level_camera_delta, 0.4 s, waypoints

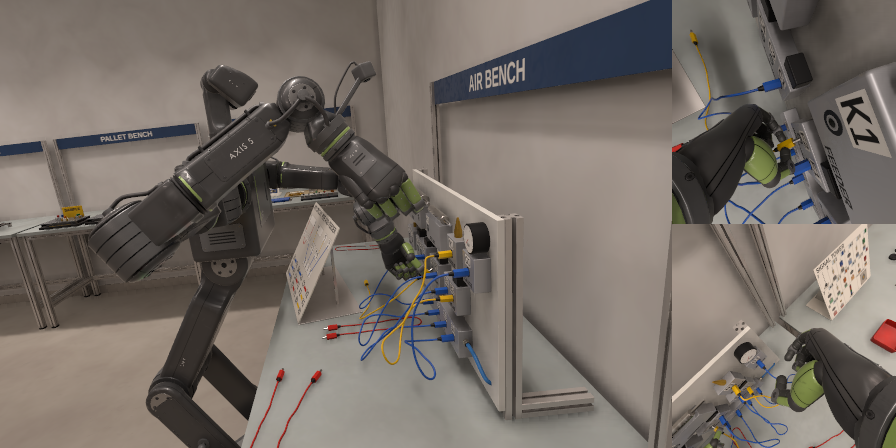R 95 140 619, 44 71 55, 46 34 -82, 14, tips 17 27 106, 17 67 108, 6 44 74, -10 40 66, -21 39 60. L 178 404 927, 52 66 -54, -6 -61 -79, 3, tips 18 -32 106, 18 -57 109, 6 -44 65, -10 -42 58, -22 -40 53. Base. Camera 554, -3 25 97, 99 11 0

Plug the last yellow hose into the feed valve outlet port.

R500500500500500500499t500500500i499500500m500500500r500500500l500500500 L499492503500500500497t500497499i501504498m500500500r500500500l500500500 B500500500
